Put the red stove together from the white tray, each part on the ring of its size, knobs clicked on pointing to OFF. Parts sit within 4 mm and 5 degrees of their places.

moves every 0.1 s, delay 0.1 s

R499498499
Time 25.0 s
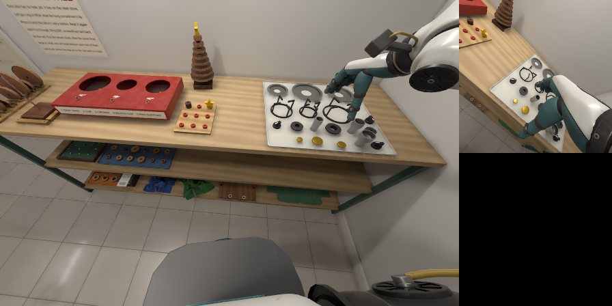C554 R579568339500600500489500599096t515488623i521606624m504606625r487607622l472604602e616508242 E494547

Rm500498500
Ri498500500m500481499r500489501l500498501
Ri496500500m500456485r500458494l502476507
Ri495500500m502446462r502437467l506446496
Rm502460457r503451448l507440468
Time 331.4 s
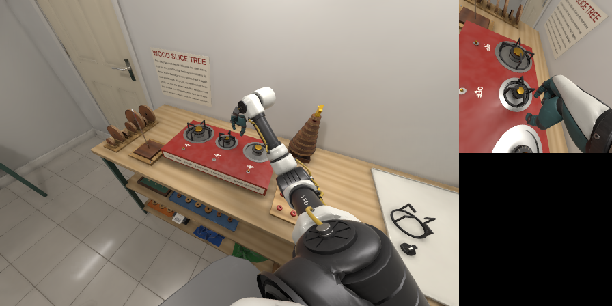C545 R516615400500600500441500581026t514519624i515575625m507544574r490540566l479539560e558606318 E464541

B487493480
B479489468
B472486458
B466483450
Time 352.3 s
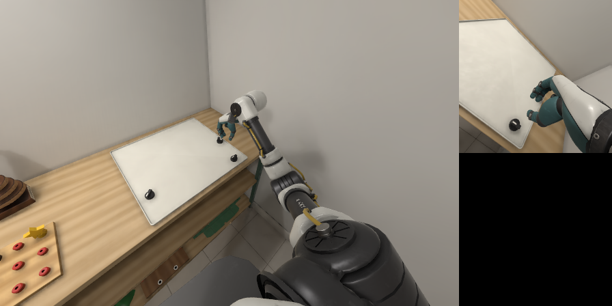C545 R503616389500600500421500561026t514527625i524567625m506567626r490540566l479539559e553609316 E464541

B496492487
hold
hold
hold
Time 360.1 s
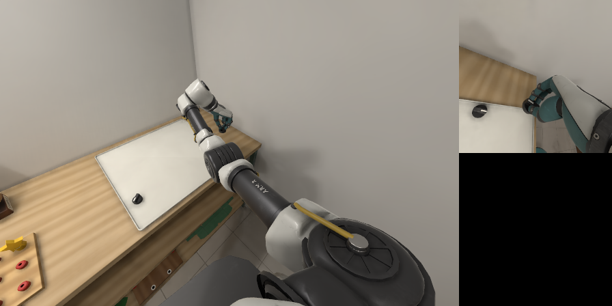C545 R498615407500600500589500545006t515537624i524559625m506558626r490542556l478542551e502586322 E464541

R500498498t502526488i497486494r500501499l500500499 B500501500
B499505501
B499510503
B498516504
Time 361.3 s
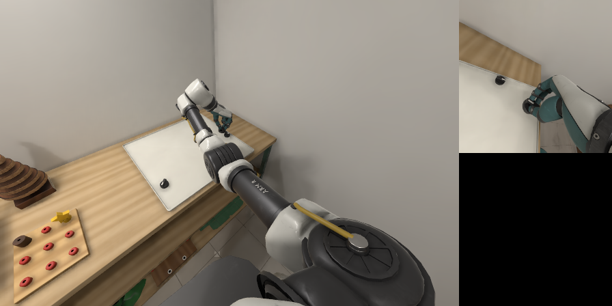C545 R497615406500600499589500545006t515537624i524558625m506558626r490543555l478542551e499586319 E464541

B492558515
B491561516
B490564517
B490567518
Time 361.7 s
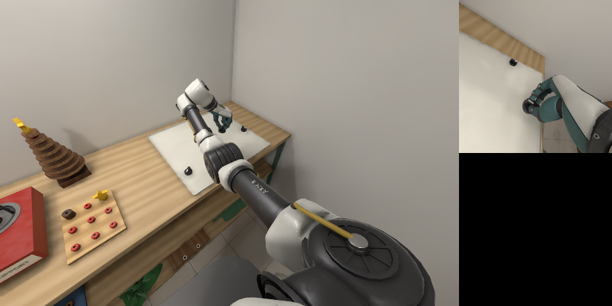C545 R497615406500600500589500545006t515537624i524558625m506558626r490543555l478542551e499586319 E464541

B490569518
B490571518
B489572519
B489574520
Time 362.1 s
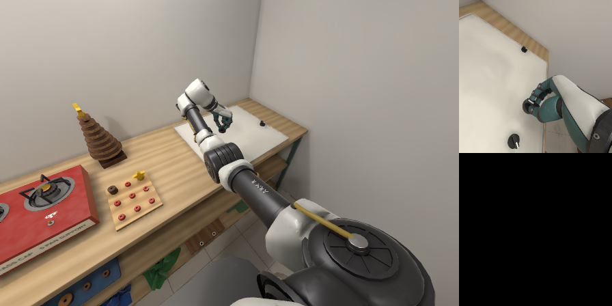C545 R498615407500600500589500545006t515537624i524558625m506558626r490543555l478542551e502586321 E464541

B489574520
B489574519
B489574519
B489574519
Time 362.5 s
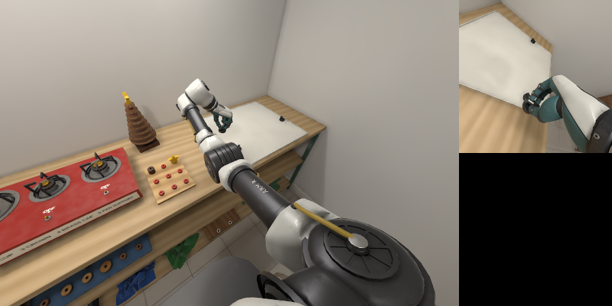C545 R498615407500600500589500545006t515537624i524558625m506558626r490543555l478542551e502586321 E464541

B489573519
B489570518
B490568518
B490566518
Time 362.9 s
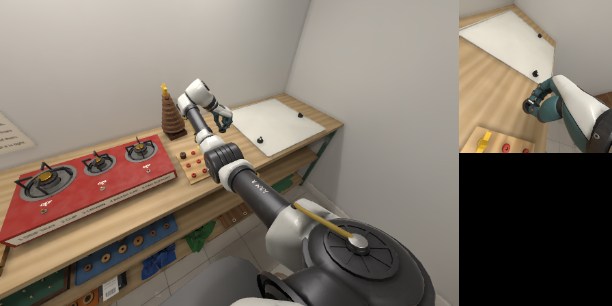C545 R498615407500600500589500545006t515537624i524558625m506558626r490543555l478542551e503586322 E464541

B490564517
B491561516
B492558515
B492554514
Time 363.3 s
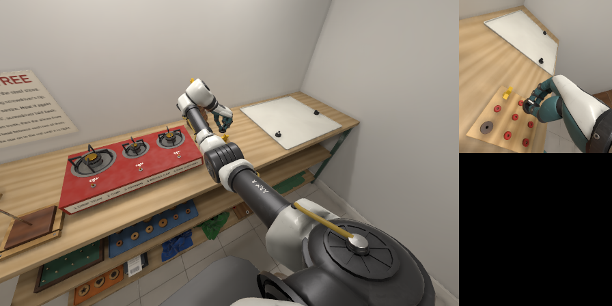C545 R498615407500600500589500545006t515537624i524558625m506558626r490543555l478542551e503586322 E464541

B493550513
B494545512
B494541510
B495536509
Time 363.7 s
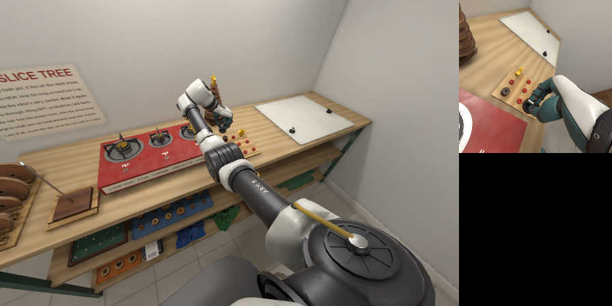C545 R498615407500600500589500545006t515537624i524558625m506558626r490543555l478542551e503586322 E464541

B496532508
B496526507
B497521506
B498515504
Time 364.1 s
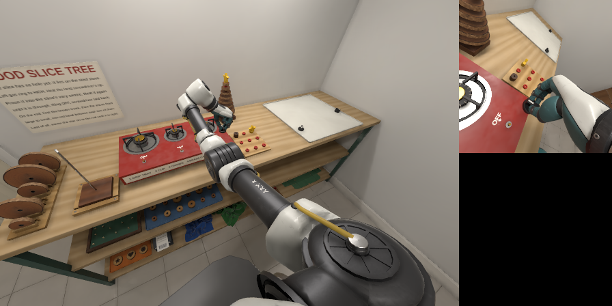C545 R498615407500600500589500545006t515537624i524558625m506558626r490543555l478542551e503586322 E464541

B499509502
hold
Rt503526489m500485492
hold
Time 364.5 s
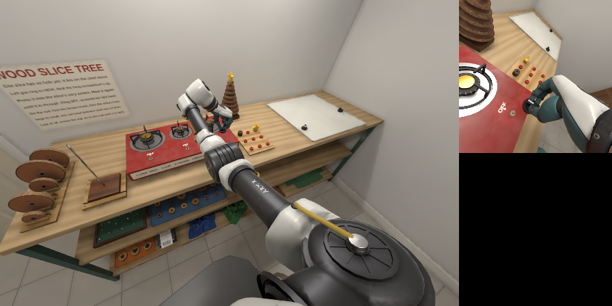C545 R498615407500600500589500545006t515537624i524558625m506558626r490543555l478542551e503586322 E464541

hold
hold
R492509498
R486521499500501500500
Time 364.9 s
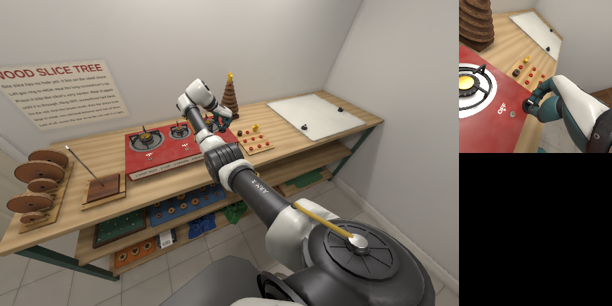C545 R498615407500600500589500545006t515537624i524558625m508558625r490543555l478542551e502586321 E464541

R484528499
R487524499
R493515498
hold
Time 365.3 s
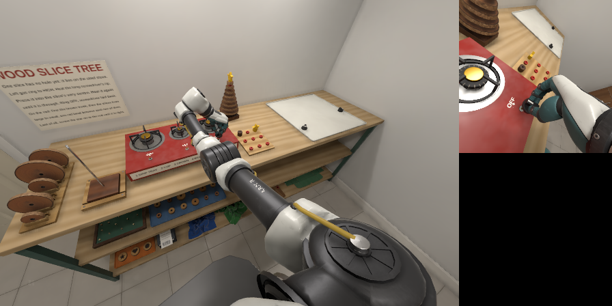C545 R493624407500600499590500544006t515537624i524558625m508558625r490543555l478542551e500584321 E464541

hold
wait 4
R501498498
hold
Rt503527488i498488495m497485492
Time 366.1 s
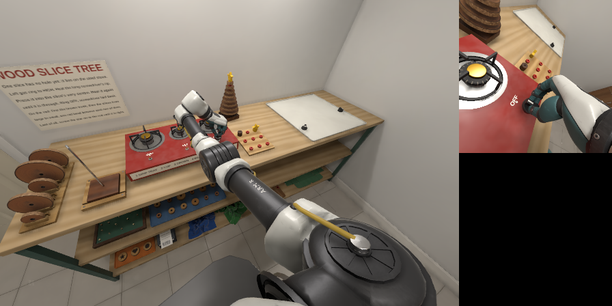C545 R492626407500600499590500544006t515537624i524558625m508558625r490543555l478542551e499584321 E464541

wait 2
R500502498500501500500
R500507498
R500509498500501500500
R500507498
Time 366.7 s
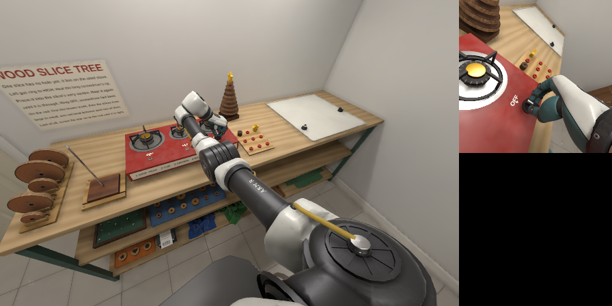C545 R492628407500600499590500544006t515537624i525558625m508558625r490543555l478542551e499584321 E464541

R500504498
Rt504527489m497484492
hold
hold
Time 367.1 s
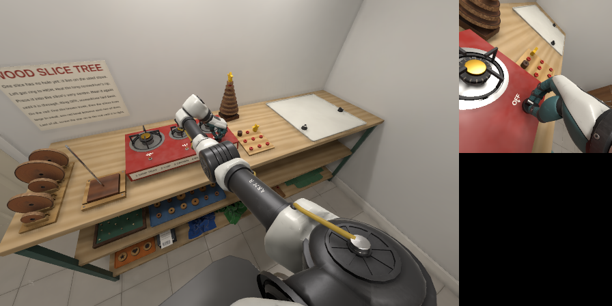C545 R492630407500600499590500543006t516537624i525558625m508558625r490543555l478542551e499584321 E464541

hold
R500500498
R500502498
R500504498
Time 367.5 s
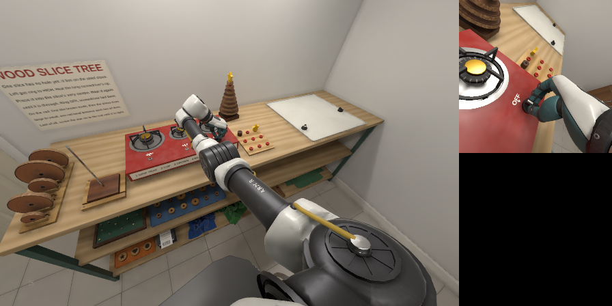C545 R492630407500600499590500543006t516536625i525558625m508557625r490543555l478542551e499584321 E464541

R500507498
R500509498
R500511498
R500514498
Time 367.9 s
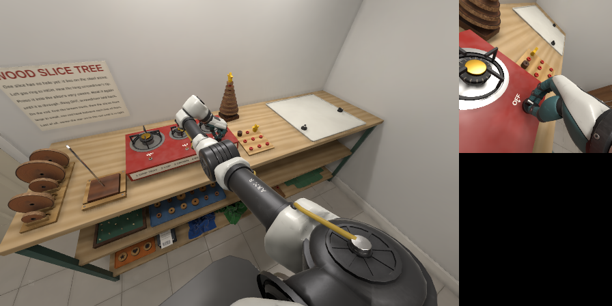C545 R492631408500600500590500543006t516536625i525558625m508557625r490543555l478542551e499583322 E464541

R500516497t503528487m497487494
R500518497
R500520497
R500522497
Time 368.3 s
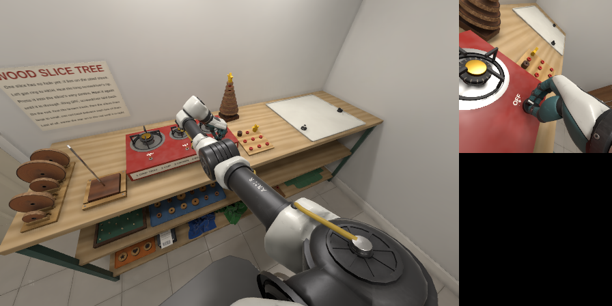C544 R492631409499600501590500543006t515537624i524558624m506557625r490543555l478542551e499582323 E464541

R500525497
R500527497
R499501502500500500500
hold
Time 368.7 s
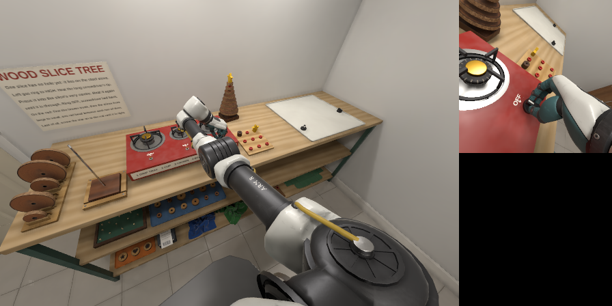C544 R492631410499600502590500543006t515536624i524558624m506557625r490543555l478542551e498581324 E464541

hold
hold
hold
hold
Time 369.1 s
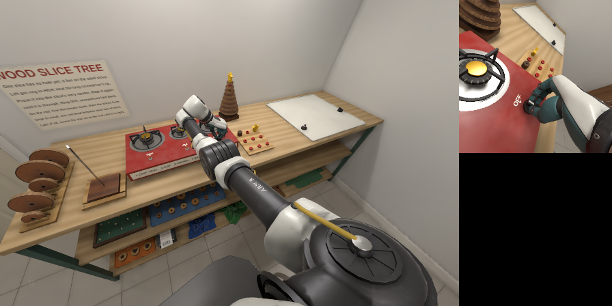C545 R492631409499600501590501543006t514536624i524558624m505557625r490543555l478542551e499583322 E464541

R499498501
R499495501
hold
R499495501
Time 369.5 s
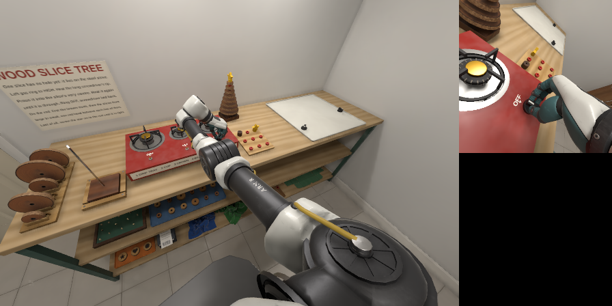C545 R492631408499600501590500543006t514536624i524558624m505557625r490543555l478542551e499583322 E464541

hold
hold
R500498498500500500500
hold
hold
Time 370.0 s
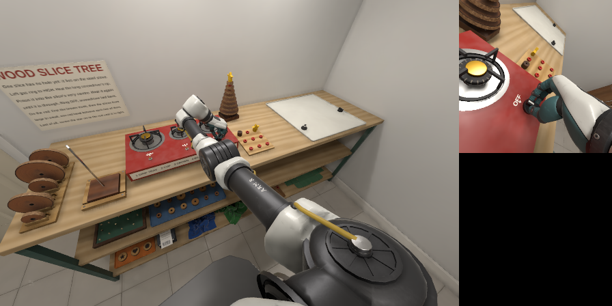C545 R492631408499600500590500543006t514536624i524558624m505557625r490543555l478542551e499583321 E464541

Rt503528488i497488496m500486493
R500498498
hold
R500498498500500500500
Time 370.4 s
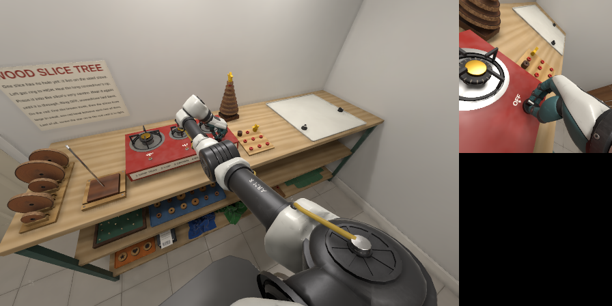C545 R492631408499600500590500543006t515536624i523558625m507557625r490543555l478542551e499584321 E464541

hold
hold
Rt501515495i499494498m499493497
Rt500499500i500499500m500499500
Rt500498500i500502500m500502500
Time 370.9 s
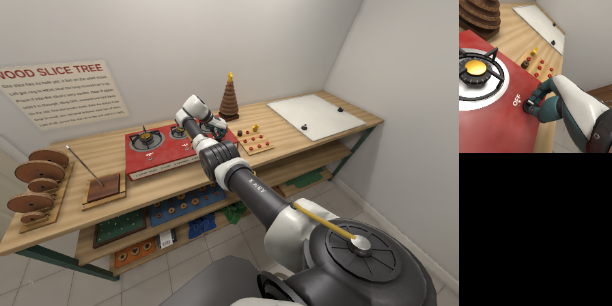C545 R492631408499600500590501543007t515536624i523558625m507557625r490543555l478542551e499584321 E464541

Rt500496500i500504500m500504500
Rt500491500i500510500m500510500r500499502l500499501
Rm500510499r500498506l501498505
Rt500495500i500504500r500499504l501499504
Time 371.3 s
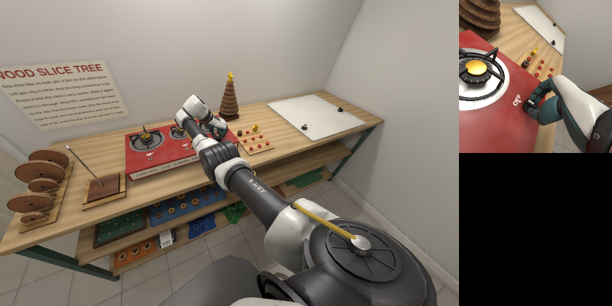C545 R492631407499600500590501543021t515529625i524565625m507565625r490542557l478541551e499584321 E464541

Rm499502500r500497504l501498504
R500491499501500500500m499499501r500498504l500499504
R499478501
R503464502501499500500l500501503
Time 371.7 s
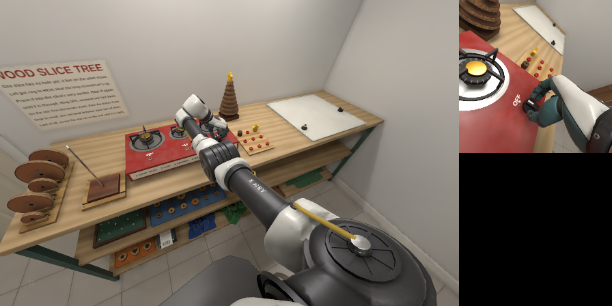C545 R492629408499600500590500543027t514526624i523567625m506568625r490539563l478539557e499584321 E464541

R511454501r500500502l501500502
R526461500500498500500
R543477501500497500500r500501501
R556492502499496499500r500501501
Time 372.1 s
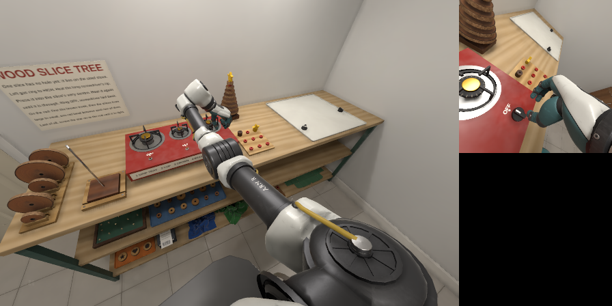C545 R496616409499600501590500544027t514526624i523567625m506568626r490539565l479539560e501583322 E464541

R561499503499496499500
R557498503500497499500
R553499502500497500500
R538498500
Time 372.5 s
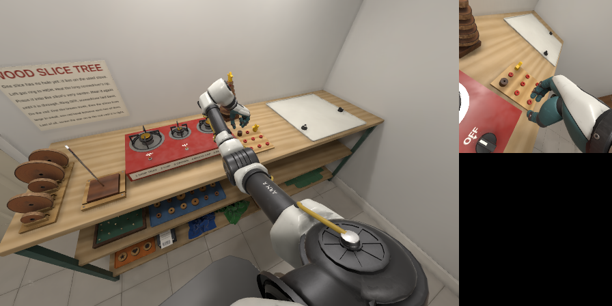C545 R520615411500600500587500549027t514526624i523567625m506568626r490540566l479539560e515593324 E464541

R521498499
R505498498500500499500
hold
hold
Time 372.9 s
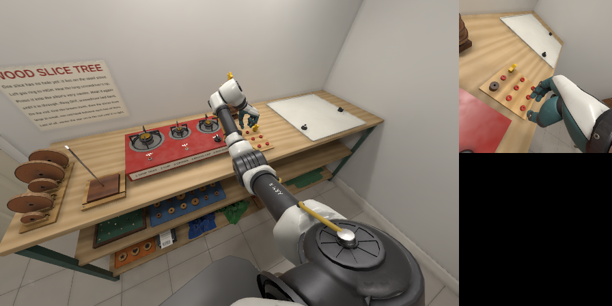C545 R527615411500600500587500550027t514526624i523567625m506568626r490540566l479539560e522596325 E464541

R500498499
hold
B500499500
B501496500
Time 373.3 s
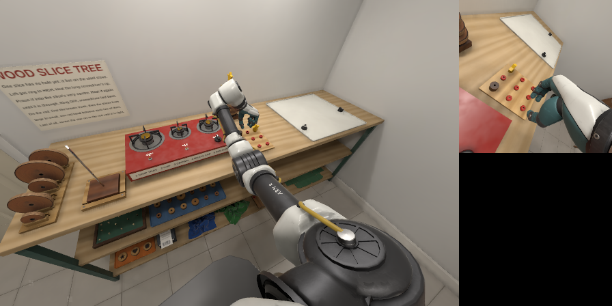C545 R527615411500600500587500550027t514526624i523567625m506568626r490540566l479539560e522595325 E464541

B501492499
B501487498
B502483497
B503478497
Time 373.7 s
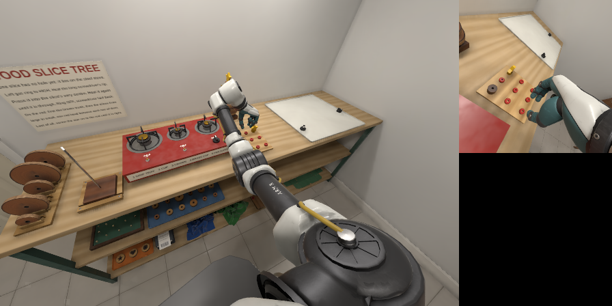C545 R528615412501600500587500550027t514526624i523567625m506568626r490540566l479539560e522595325 E464541

B503474496
B503470496
B504466495
B505462494
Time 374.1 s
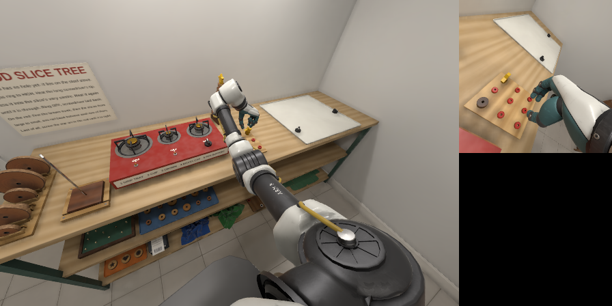C545 R528615411500600500587500550027t514526624i523567625m506568626r490540566l479539560e521595324 E464541

B505459493
B505456493
B505452493
B506449493
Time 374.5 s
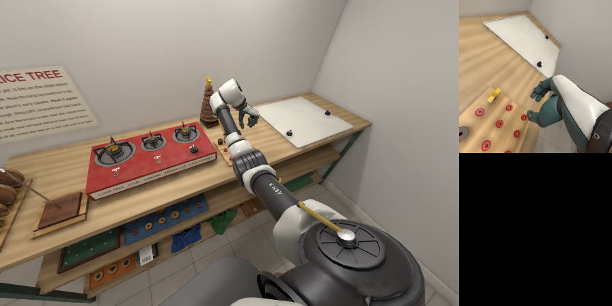C545 R528615411501600500587500550027t514526624i523567625m506568626r490540566l479539560e522595325 E464541

B506445492
B506444492
B507441491
B507439491
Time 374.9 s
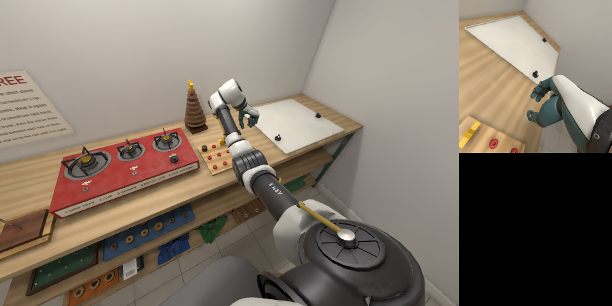C545 R528615411500600500587500550027t514526624i523567625m506568626r490540566l479539560e520595323 E464541

B507438491
B507437491
B507434490
B507434490
